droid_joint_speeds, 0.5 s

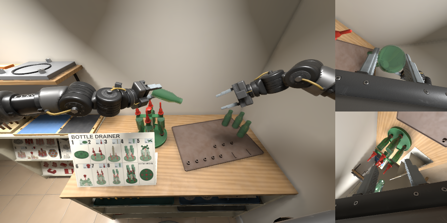R joints 98 71 -87 101 -53 27 10, 564 -354 374, 37 67 -64, -68 -28 -68, 56. L joints 99 31 -97 118 -14 -33 -10, 589 -30 448, 61 -76 -22, -21 -43 88, 49. Torso joints 857. Base. Head -9 40. Camera 134 -13 712, 75 -12 -65, -15 -99 0

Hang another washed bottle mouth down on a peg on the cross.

[0.40, -0.19, -0.53, -0.65, -0.60, -0.14, -0.77, 0.49, 0.45, -0.22, -0.07, -0.54, -0.62, 0.64, -0.08, 0.64, -0.001, 0.000, 0.000, 0.000, 0.00, 0.00]
